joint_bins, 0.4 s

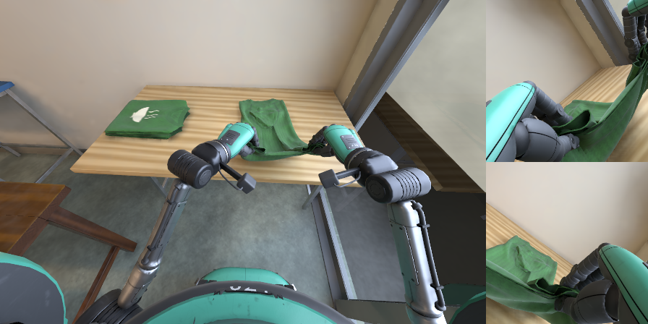R joints -9 18 1 142 17 -56 8, 459 -183 989, 54 16 -83, 82 13 55, 0, tips 15 39 126, 21 53 126, 2 50 126, -12 47 121, -27 48 109. L joints 4 7 -26 134 8 -59 4, 448 -7 988, 46 -32 -83, -74 38 -55, 0, tips 15 -40 125, 22 -52 126, 4 -51 126, -13 -47 121, -28 -49 110. Torso joints 277. Base. Head 3 46. Camera 119 4 1326, 63 4 -78, 5 -100 0

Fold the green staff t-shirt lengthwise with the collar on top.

129 128 127 127 127 128 128 0 128 128 128 128 128 128 128 128 128 128 128 128 128 128 128 125 122 113 130 81 123 156 0 128 128 128 128 128 128 128 128 128 128 128 128 128 128 128 129 128 128 128 128 128
